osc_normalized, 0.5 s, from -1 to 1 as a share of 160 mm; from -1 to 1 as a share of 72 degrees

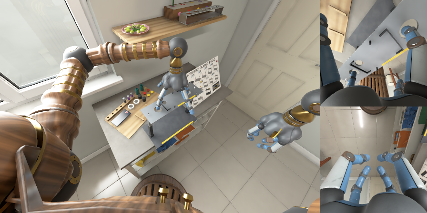R 426 -410 249, 0 0 -100, 100 2 0, 38, tips 0 -29 179, 28 0 179, 0 29 178, -28 0 179. L 565 32 286, -10 -4 -99, 74 -67 -4, 195, tips 0 109 179, 142 0 161, 0 -109 179, -144 0 160. Base. Camera 110 13 797, 60 13 -79, 21 -98 0

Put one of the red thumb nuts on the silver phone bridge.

[0.000, 0.000, 0.000, 0.000, 0.000, 0.000, 0.61, 0.000, 0.000, 0.000, 0.000, 0.000, 0.000, 0.000, 0.000, 0.000, 0.000, 0.000, 0.000, 0.037, 0.209, 0.242, 0.000, -0.001, 0.004, -0.81, 0.000, -0.070, -0.002, 0.008, 0.000, -0.005, 0.000, 0.073, 0.000, -0.003, 0.000, -0.006, 0.000, 0.000, 0.000]
